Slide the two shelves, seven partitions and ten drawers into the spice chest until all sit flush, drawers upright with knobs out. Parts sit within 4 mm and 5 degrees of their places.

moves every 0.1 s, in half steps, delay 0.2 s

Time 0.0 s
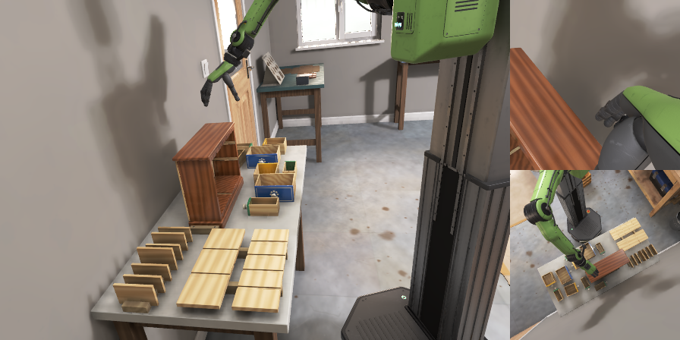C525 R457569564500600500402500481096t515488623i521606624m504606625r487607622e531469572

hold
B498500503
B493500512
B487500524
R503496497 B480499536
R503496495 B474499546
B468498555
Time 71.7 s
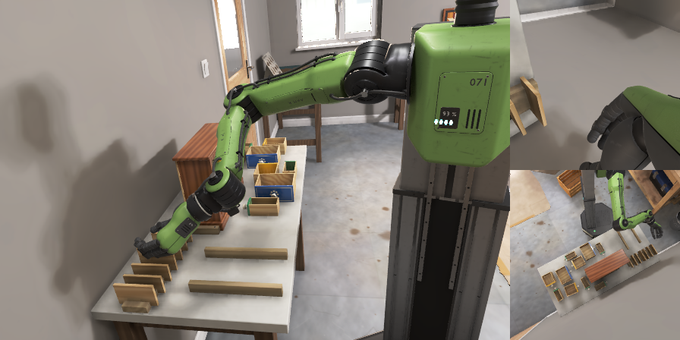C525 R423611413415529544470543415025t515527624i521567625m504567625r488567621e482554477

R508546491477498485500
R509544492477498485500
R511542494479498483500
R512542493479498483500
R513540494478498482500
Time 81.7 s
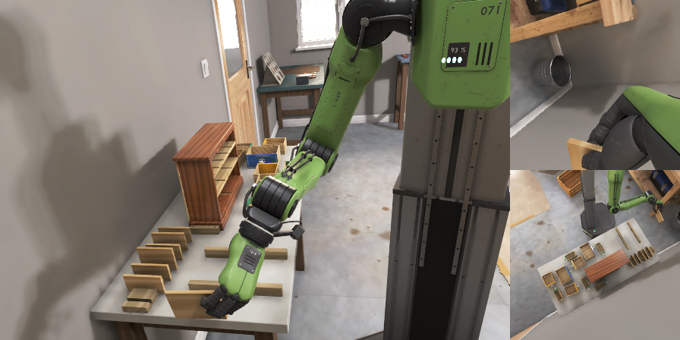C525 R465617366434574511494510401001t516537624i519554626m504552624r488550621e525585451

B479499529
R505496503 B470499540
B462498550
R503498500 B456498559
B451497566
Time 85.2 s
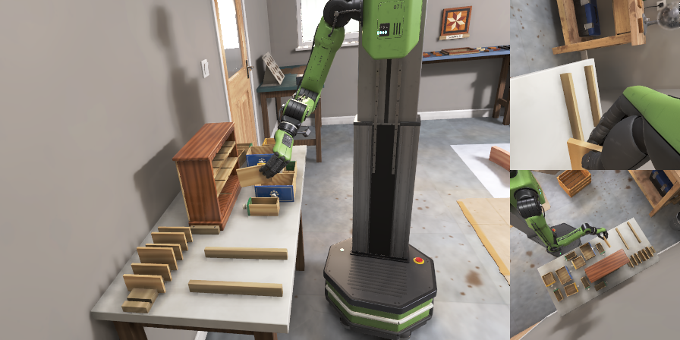C525 R492617504433574501509509401001t516537624i519554626m504552624r488550621e539585593

hold
hold
hold
hold
R503498503
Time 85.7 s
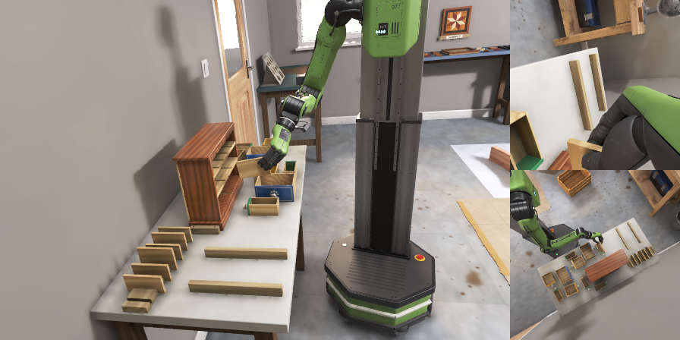C525 R492617514433574504504510401001t516537624i519554626m504552624r488550621e543585605

hold
hold
hold
R487508503501502502500 B500500500
R475516510
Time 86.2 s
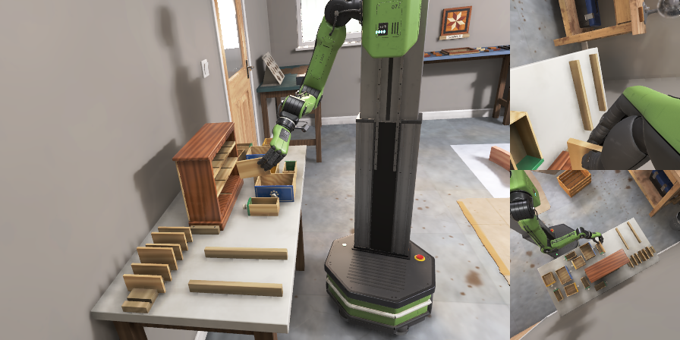C525 R492617514433574504504510401001t516537624i519554626m504552624r488550621e543585605

R472518510500502503500
R476514509
R485506504500502500500
R496502501
R500500500500500500500
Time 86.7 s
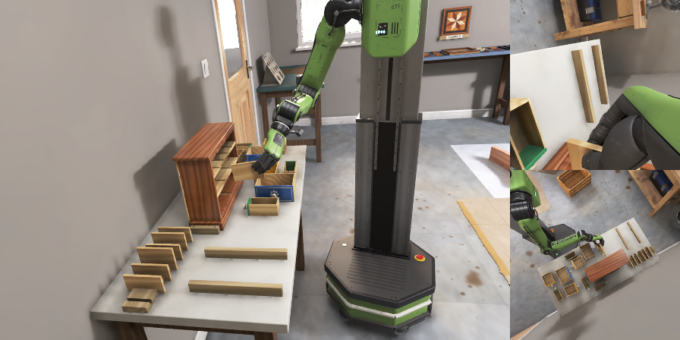C525 R486621516432573506502510401001t516537624i519554626m504552624r488550621e540584606

hold
hold
R494498499
R489498499500500503500
R486500498
R484500500500500503500
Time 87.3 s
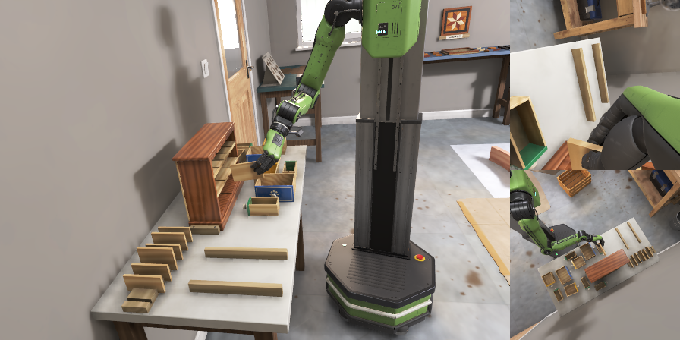C525 R485621516432573506502510401001t516537624i519554626m504552624r488550621e540583606

R484498500501500504500
R486498498
R492500499
hold
hold
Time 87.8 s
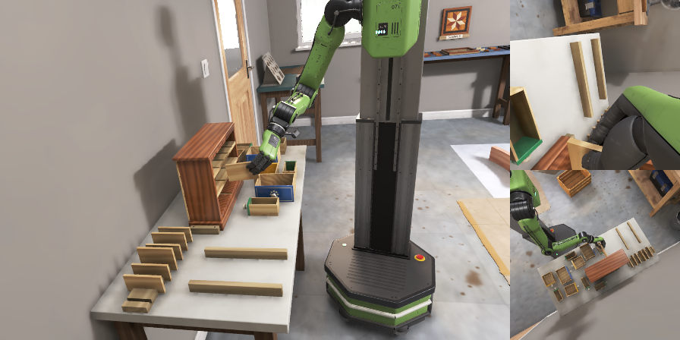C525 R481621516430571506502510401001t516537624i519554626m504552624r488550621e538583605

hold
R497498500
R493498501501502502500
R490498500
R490498500
R490498500500502500500
R487498500500502500500
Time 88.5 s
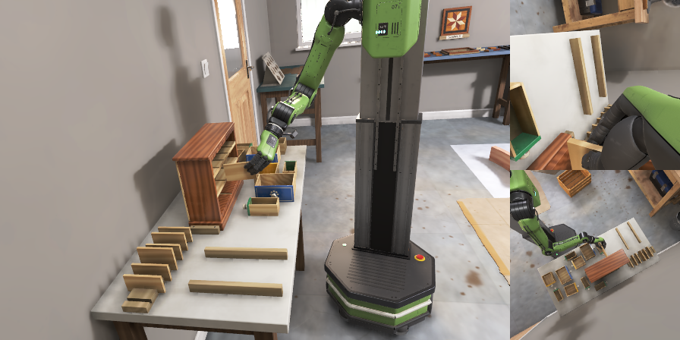C525 R480621516430571507501511401001t516537624i519554626m504552624r488550621e537582605

R487500500501502502500
R491504502501498504500
R493506503502494506500
R494506505502494506500
R493504503499496506500
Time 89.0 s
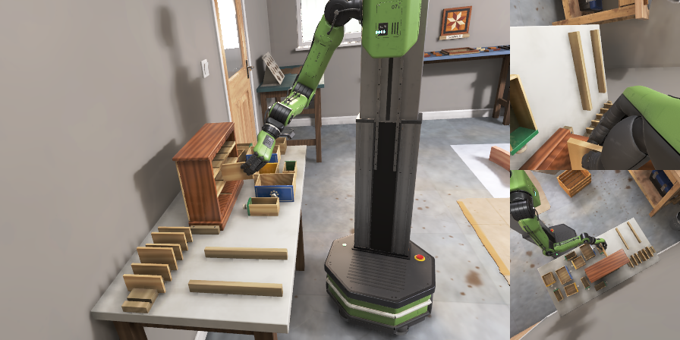C525 R477621516429570508500511401001t516537624i519554626m504552624r488550621e535582604

R490504503501496504500
R488504502501498504500
R491504502500498503500
hold
R500500500
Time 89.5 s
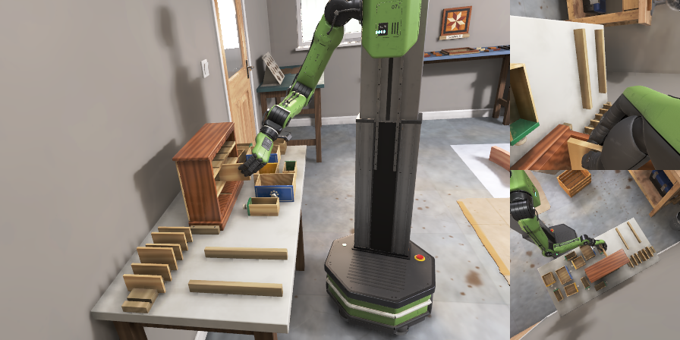C525 R474622517426567506503513401001t516537624i519554626m504552624r488549621e535581605

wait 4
R502500499
hold
hold
R488502502501502502500
R473502504
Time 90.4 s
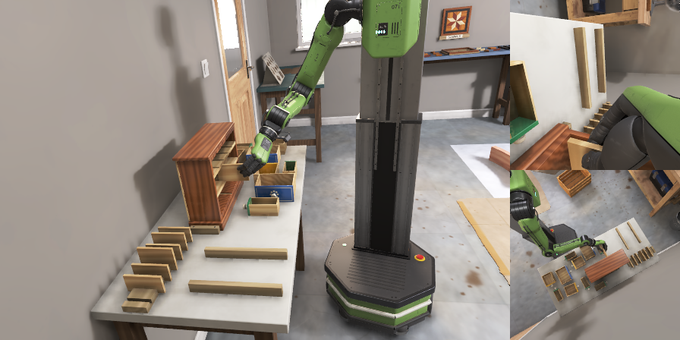C525 R473622517425566505504512401001t516537624i519554626m504552624r488549621e534581606

R465500505500504503500
R464500503500506503500
R463500504500506503500
R465500505500506503500
R468498505
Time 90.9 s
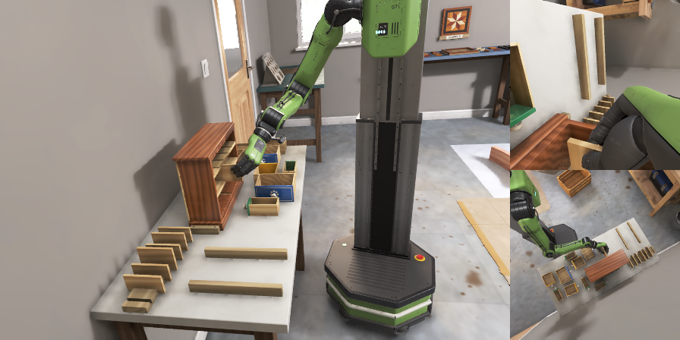C525 R467623518424565508501513401001t516537624i519554626m504552624r488550621e531580604

R475498504500504503500
R485500504
hold
hold
hold
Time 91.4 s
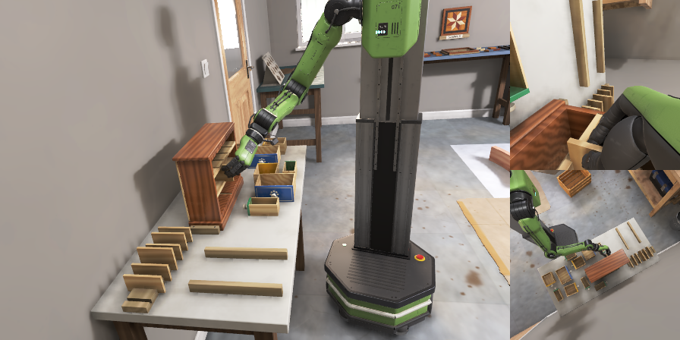C525 R459623520424564510497512401002t516537624i519554626m504553624r488550621e528578603

hold
hold
R498498501
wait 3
Rt501516494i500489496m500497499r500498499
Rt501500500i500499500m500499500r500499500
Rt500499500i500501500m500501500r500502500
Rt499498500i500503500m500503500r500503500
Rt499497499i500504499m500504499r500504500
R503500500500500500500t499494500i500510500m500508500r500508499
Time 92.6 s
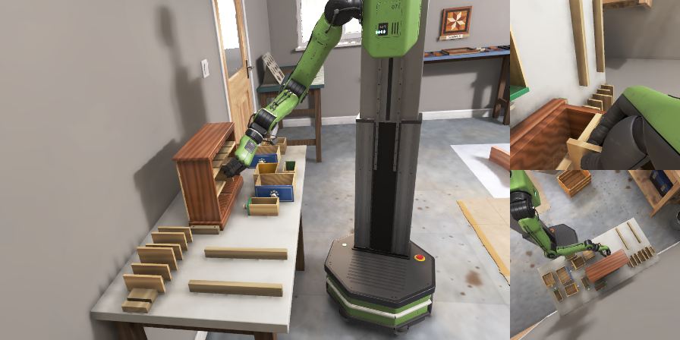C525 R459623520424564510497512401005t517535624i519556626m504553625r488551622e528578603

R516500497500500497500t499495500i501507499r500508500
R532498495500498497500t499498501i501504500m500505501r500509500
R543498493500496497500
R547502495501496494500i501499500m500501501
R535510508
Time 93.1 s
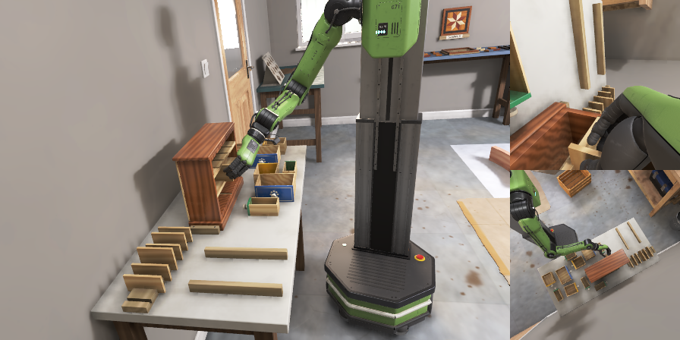C525 R463623519424565510497513401019t515529624i520564625m504562625r488561621e529579603

R519518521500498497500m500501500
R509518524
R504514517
R493508511
R484504505501502502500
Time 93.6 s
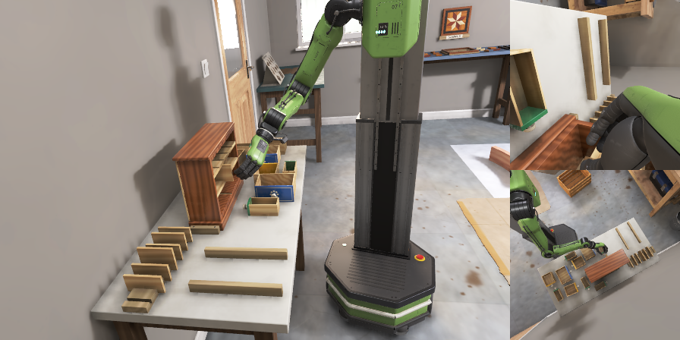C525 R470626522426567508500513401018t515530625i521563625m504563625r488564621e533580608

R477502503
R474500503500502503500
R474500503500502503500
R477500503500502503500
R480500503
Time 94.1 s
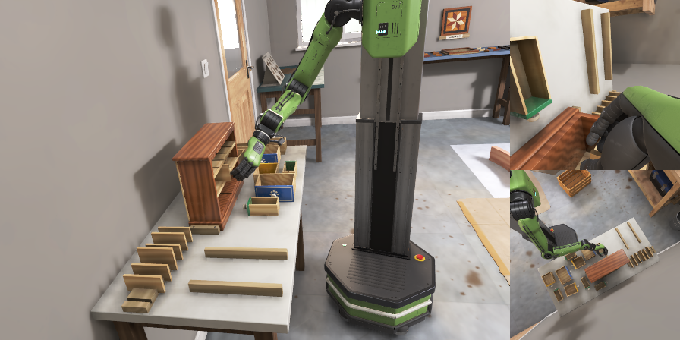C525 R466627524426566510499513401018t515530625i521563625m504563625r488564621e531578608

R481500502500502503500
R488500502
hold
hold
R512500498499498498500r499500501
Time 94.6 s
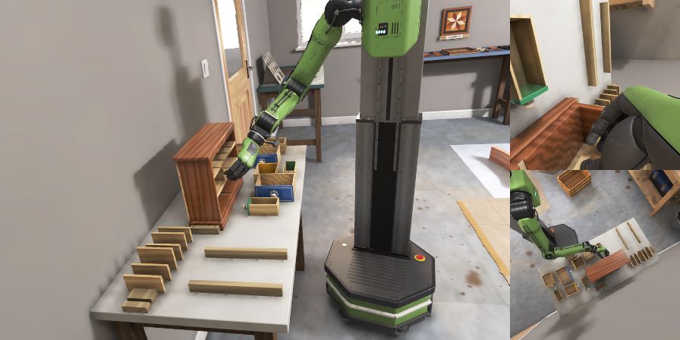C525 R461627525424565510497513401018t515530625i521563625m504563625r488564621e529577607

R525500496500498497500
R539500494502498496500
R543498493501498494500
R536498494499498496500
R525500496500498497500
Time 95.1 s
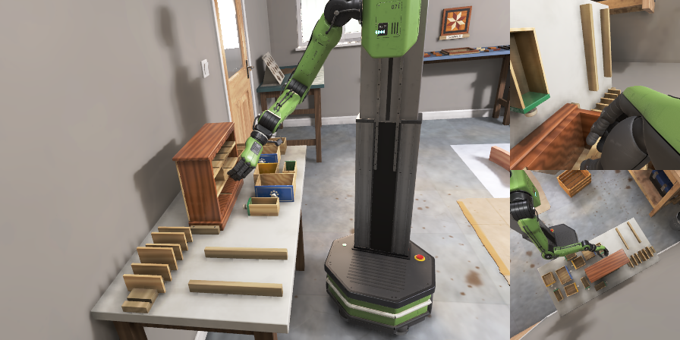C525 R466627524425566510499513401018t515530625i521563625m504563625r487564622e531578608

R513502497
hold
R503500500
hold
B501500501
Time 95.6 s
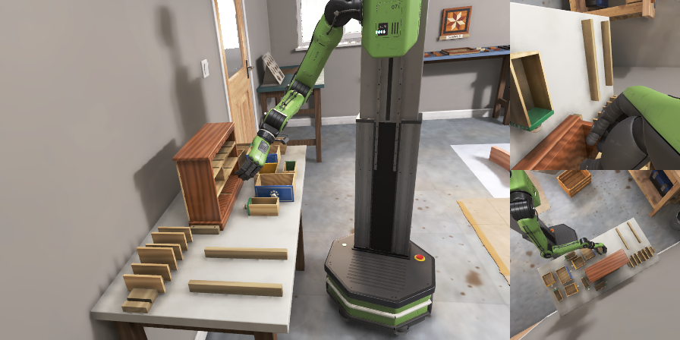C525 R471627523427568509501513401018t515530625i521563625m504563625r487564622e533580609

B505500508
B514500522
R499502496 B525501538
R500504490 B534502552
B540502561
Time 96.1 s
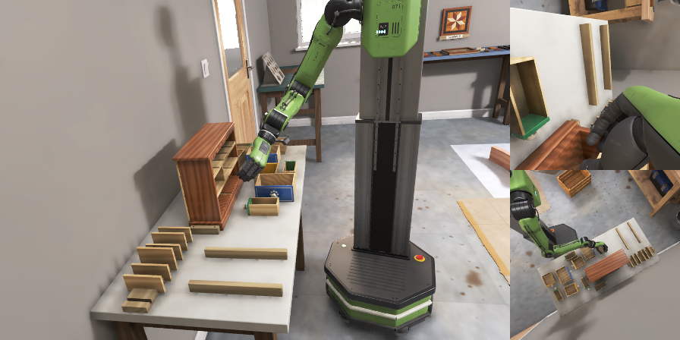C525 R473627517427568506504513401018t515530625i521563625m504563625r487564622e532580604

R501500492 B544503566
R502498499 B546503570
B544503568
B541502562
B535502553
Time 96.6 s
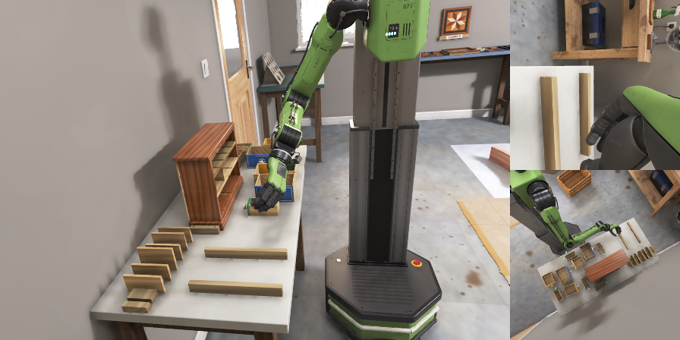C525 R487627463427568489526513404018t515530625i521563625m504563625r487564622e524580562

B527501541
B517501526
R499496508 B507500511
R498498510
hold
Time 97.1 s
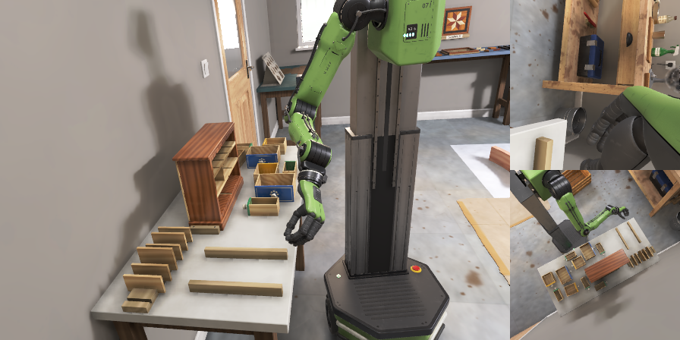C525 R506627425430568477543514411018t515530625i521563625m504563625r487564622e525580530

hold
hold
hold
hold
hold
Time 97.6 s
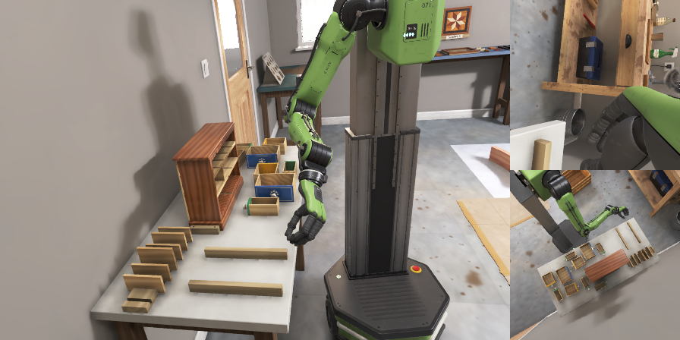C525 R506627426430568476543513411018t515530625i521563625m504563625r487564622e524580530

hold
R500508500e500508500
R502522499e500522500
R500534500e500536500
R500546500e502542499
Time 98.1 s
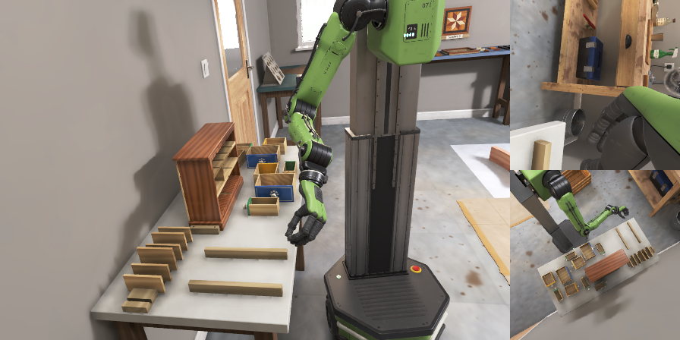C525 R506628426430568476543513411018t515530625i521563625m504563625r487564622e524580530

R500554500e504546499
R502552499e504546499
R502546499e502544499
R501542502e500542500
R501542502e500542500
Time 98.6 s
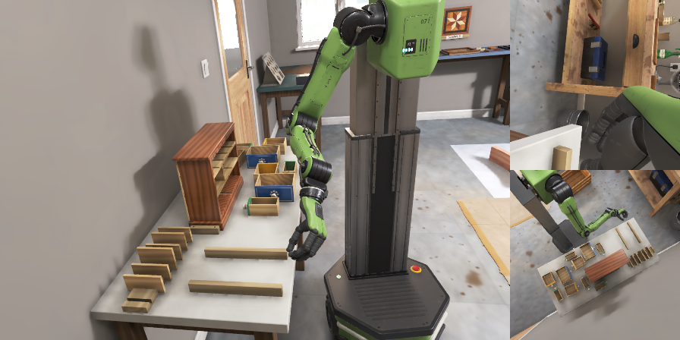C525 R506640426431568476544513411018t515530625i521563625m504563625r487564622e525592530

R500544500e500544500
R500546500e500544500
R500544500e500544500
R501534502e497542503
R501520502e496530501
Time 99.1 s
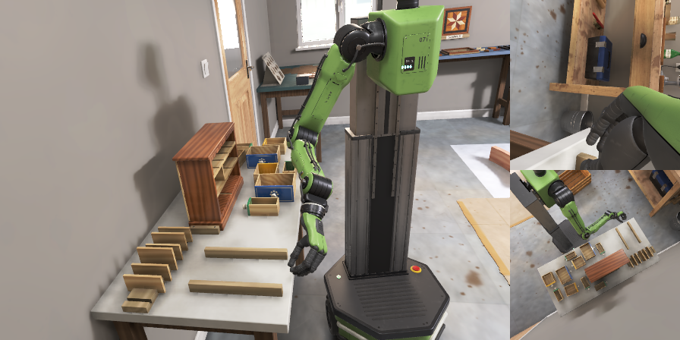C525 R506652426431568476544513411018t515530625i521563625m504563625r487564622e525604530

hold
hold
hold
hold
R483492504500504500500t500498500i500502500m500502500r500502500
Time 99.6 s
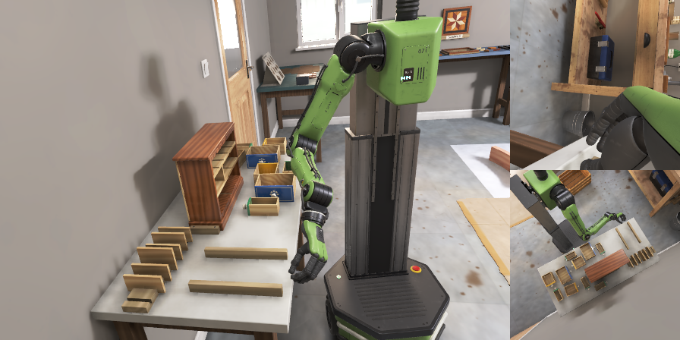C525 R506657426430568476543513411018t515530625i521563625m504563625r487564622e524610530

R463482509501510502500t500497500i500503500m500503500r500504500
R444472514501514504500i500503500
R433466515501516504500
R424462514498518504500
R423460513498520504500
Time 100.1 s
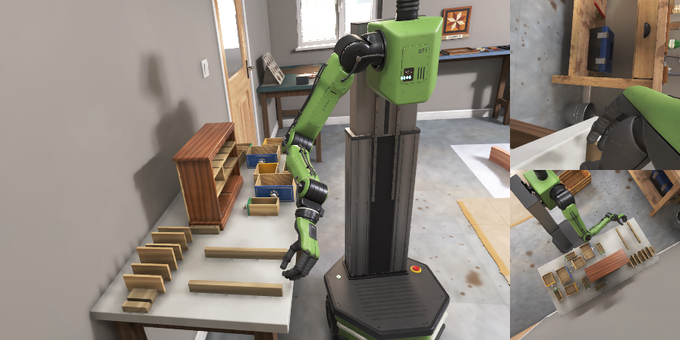C525 R499654428428567481538514408023t515528625i521566625m504566625r487567622e519607530

R420460513498522504500
R420462513495522504500
R418462512494520505500
R416464511494522505500
R413468510493524503500
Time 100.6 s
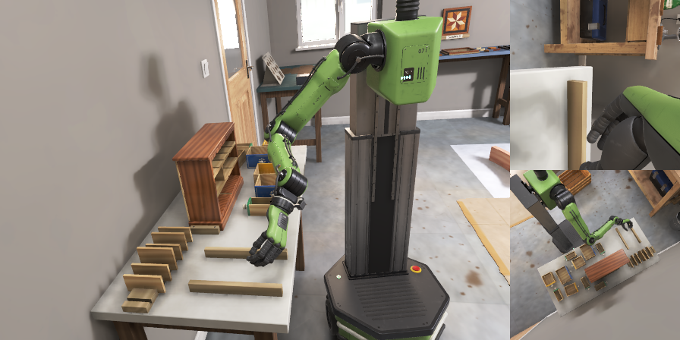C525 R478644432424564494519513403024t515527625i521566625m504566625r487568622e505595531

R412472512491524502500
R412476515491522502500
R414482515491520502500
R426488516493518501500
R440492515493514501500
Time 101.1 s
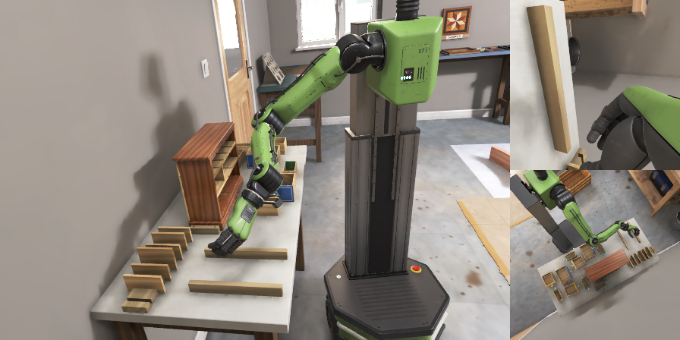C525 R454636437422562505498506400024t515527625i521566625m504566625r487568622e497584529

R447496514494512499500
R452502513494510499500
R458510511497508500500
R461518508499504498500
R471520505
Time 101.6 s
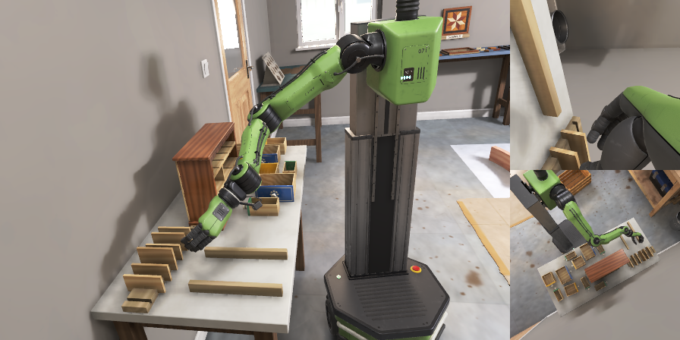C525 R438635441423563512485500401024t515527625i521566625m504566625r487568622e494580527

R480514503
R488508502
hold
hold
hold
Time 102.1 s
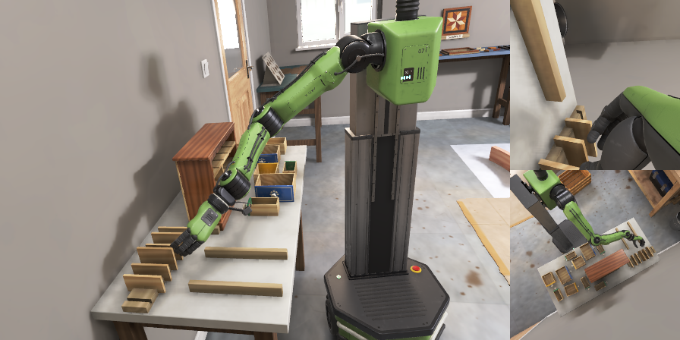C525 R431639443424564513483499402024t515527625i521566625m504566625r487568622e496583525

R490508503
R479518506
R475526507502500499500
R472524507
R474522506
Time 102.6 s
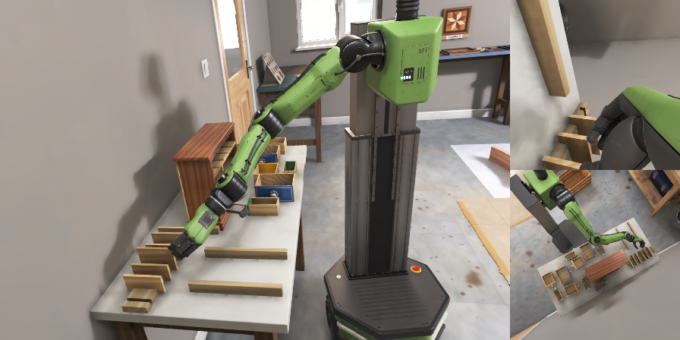C525 R428642444424564513483500401024t515527625i521566625m504566625r487568622e497584524

R477520506
R477518503
R477516503
R480514503
R484512503500500500500
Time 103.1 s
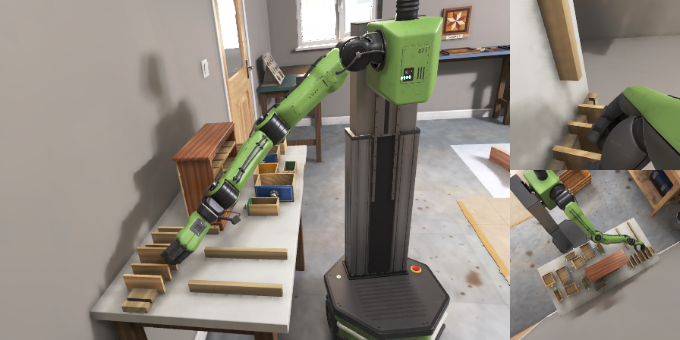C525 R421648445424564513483500401024t515527625i521566625m504566625r487568622e500587518

R491508502
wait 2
Rm500501501
hold
Rt500505499i500497500m500498500r500495500
Rt500506500i500495500m500495500r500494500
Rm500494500r500494500
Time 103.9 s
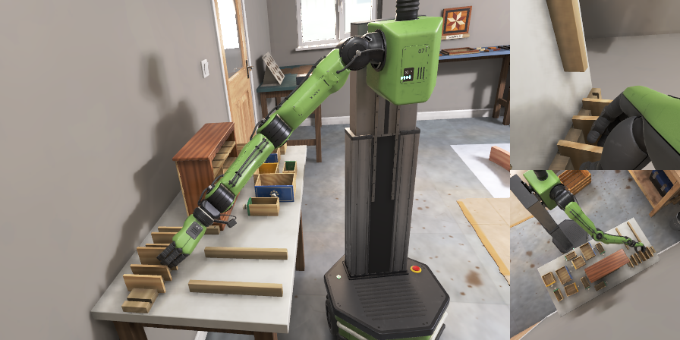C525 R418651446424564513483500402024t515527625i521566625m504566626r487568622e501588513

Rt500504500i500495500m500495500r500494499
Rt500505500i500495500m500494500r500494499
Rt500505500i500495500m500494500r500494500
Rt500505500i500495500m500494500r501495500
Rt500500499i500495500m500494500r501495500
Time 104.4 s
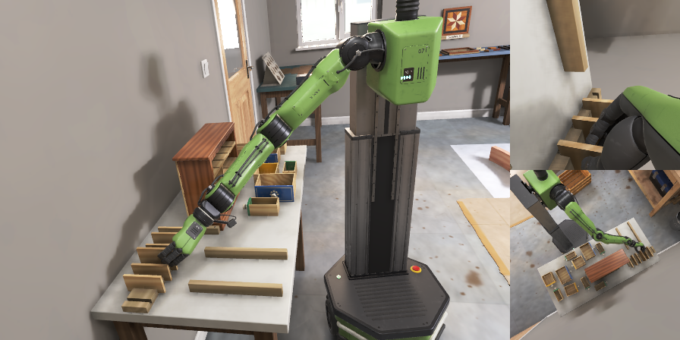C525 R418651446424564513483500402010t515534624i521560625m504559626r487559621e501588513

Rt500500499i500495500m500499499r500499500
Rt500507498i500496499m500497499r500499500
Rt502522493i499492496m501496497r500497499
Rt504533486i499486493m501492496r501496498
Rt504536483i498482491m501490495r501494498
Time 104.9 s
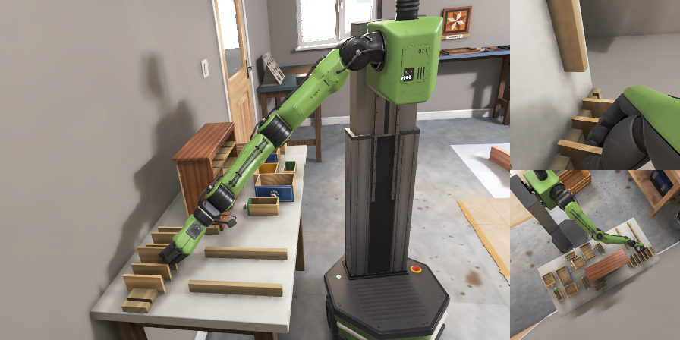C525 R418651446424564513483500402005t515534625i521554626m504554626r487554622e501588513

hold
hold
Rt504535483i492484492r501494497
hold
Rt506535483
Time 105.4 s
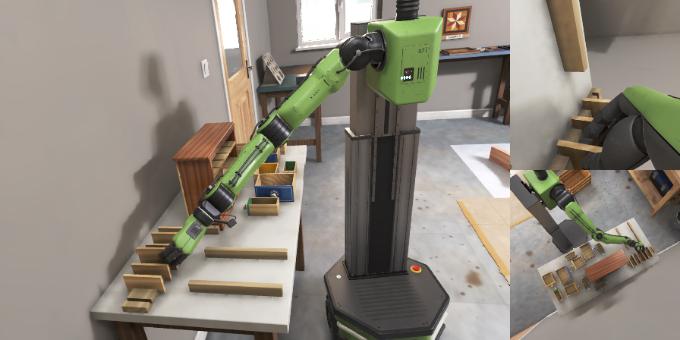C525 R418651446424564513483500402002t515536625i528552625m504553625r488554622e501588513

hold
Rt505536482
hold
Rt504536482
hold
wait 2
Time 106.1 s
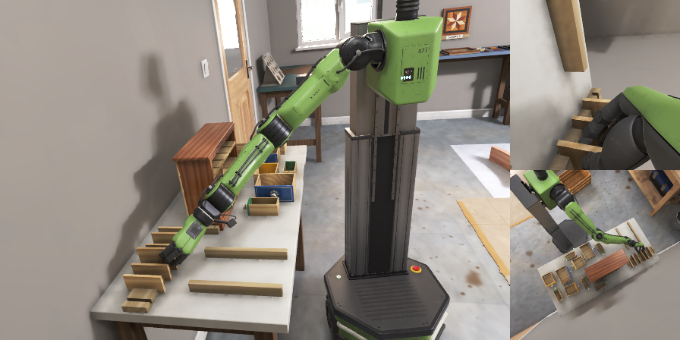C525 R418651446424564513483500402002t516536625i528552625m504553625r488554622e501588513

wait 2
R500496500
R500484500e502484499
R500466500e502464496
R500452500e500454500
R502448499e497454505
R500450500e497456505
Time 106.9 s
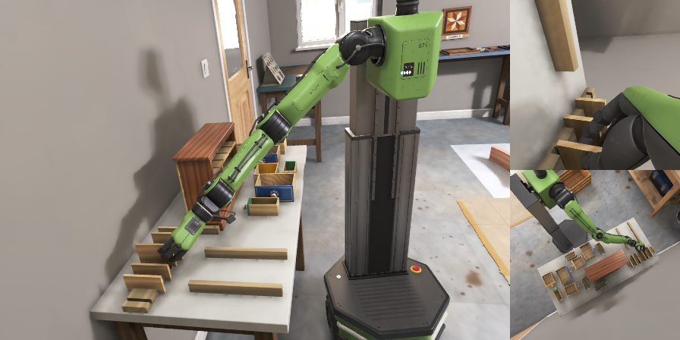C525 R418646446424564513483500402002t516536625i528552625m504553625r488554622e501584513

R500462500e502458496
R500478500e505474493
Re502492496
hold
hold
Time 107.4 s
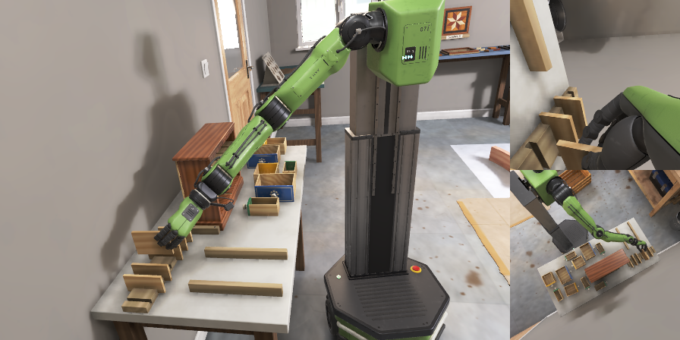C525 R418636446424564513483500402002t516536625i528552625m504553625r488554622e501573513

hold
R502496499501500502500
R515486490508496504500
R532478482513492507500
R555478476518488509500
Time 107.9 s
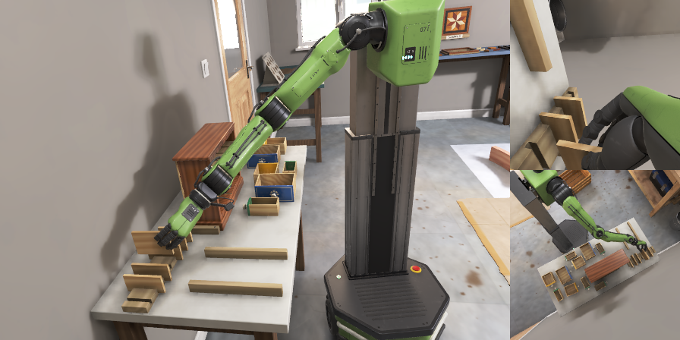C525 R419636445424563514483501401002t516536625i528552625m504553625r488554622e501573513

R576484473519484508500
R597494474521480507500
R612504480519476505500
R620514486516476500500
R620518493514476499500
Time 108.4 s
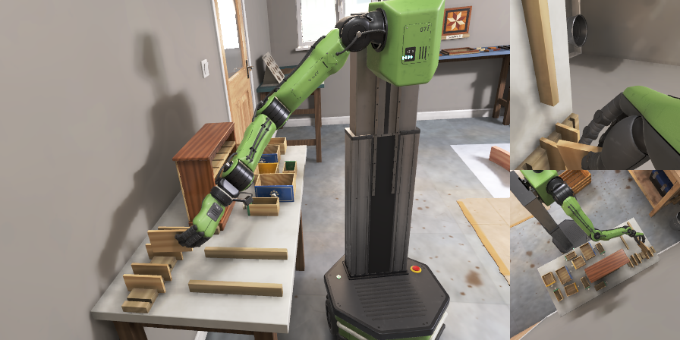C525 R438632438418556512497517402002t516536625i528552625m504553625r488554622e501575520

R622520502512476496500
R622520508509476495500
R622520512508476494500
R622518515507476492500
R622516520502476490500
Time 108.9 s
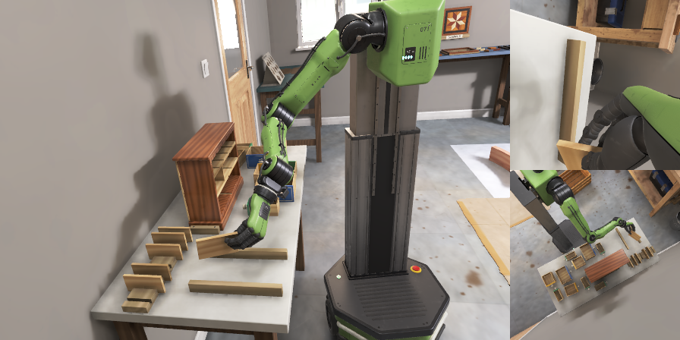C525 R470636437418557499520528406002t516536625i528552625m504553625r488554622e506581529

R621512523501478489500
R621506529501478489500
R620500532498478488500
R618492536497478487500
R617486537496480485500
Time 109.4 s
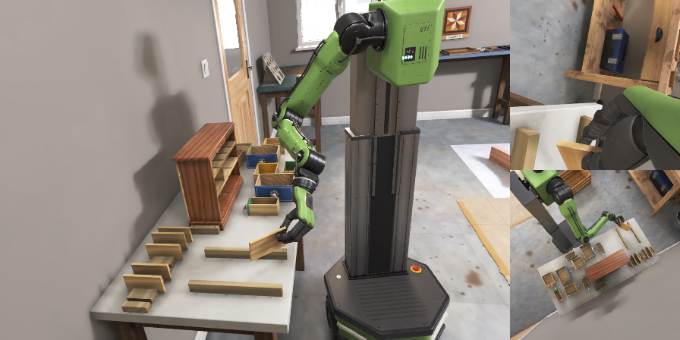C525 R502638443425564484543528414002t516536625i528552625m504553625r488554622e514587540

R615478538493482485500
R611470539493482485500
R604462540490484485500
R594458540487486484500
R577458535489490486500
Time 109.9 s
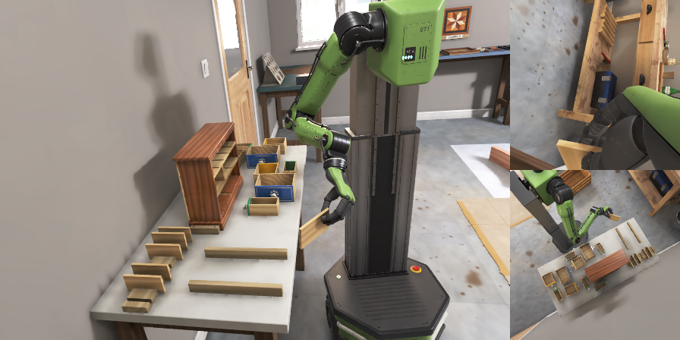C525 R533632452438571467560517422002t516536625i528552625m504553625r488554622e526592553

R561460528491494489500
R543468519491496492500
R530478515493496495500
R515488509
R504496505499500498500
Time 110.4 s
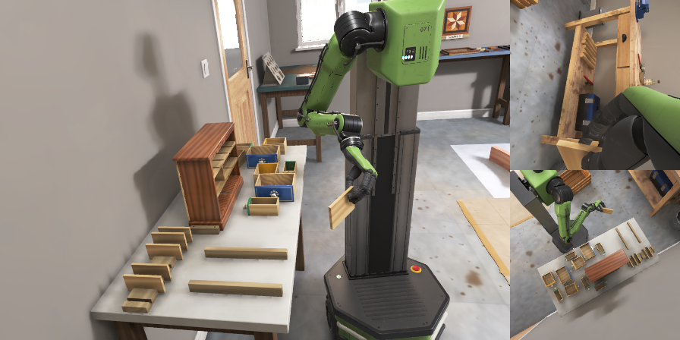C525 R550622458448573456567503426002t516536625i528552625m504553625r488554622e538594565

R500500500
hold
hold
hold
R500500500 B500500497
B499500490
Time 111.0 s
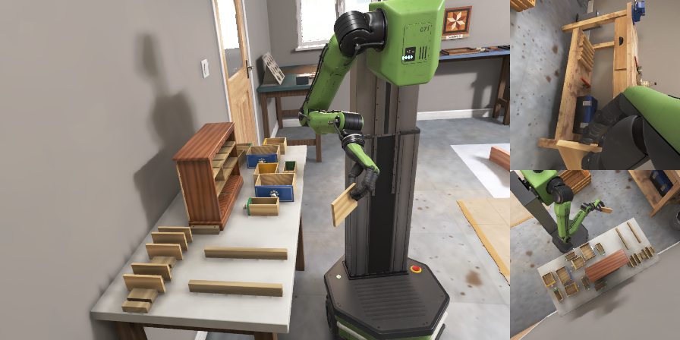C525 R552621459449573455567502426002t516536625i528552625m504553625r488554622e540593567

B498500480
B497500469
B496500459
R498498501 B494500449
B493500441
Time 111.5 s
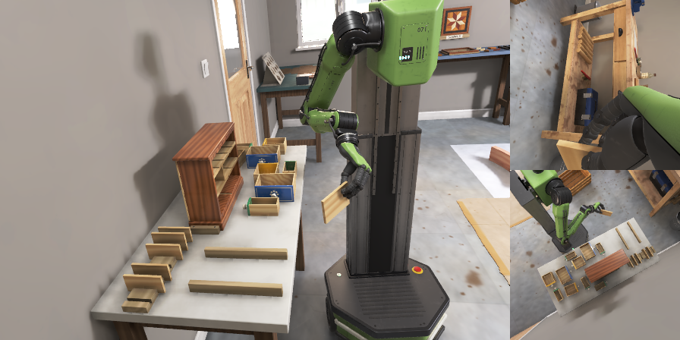C525 R546621464446574459562502421002t516536625i528552625m504553625r488554622e541593571

B493500434
B493500429
R500500500 B492501425
B491501421
B491501420
